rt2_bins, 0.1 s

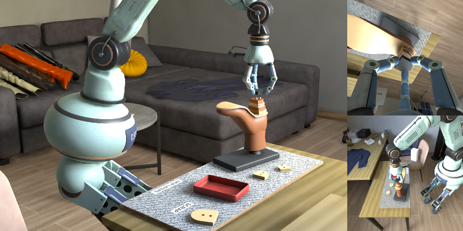R 482 -96 250, 0 0 -100, 70 72 -1, 29, tips 0 -22 146, 18 10 146, -21 12 147. Base. Camera 446 -1724 636, -14 95 -28, 99 14 -1

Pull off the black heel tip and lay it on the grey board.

0 130 128 134 128 128 126 231 128 127 129 130 130 130 125 129 130 128 128 128
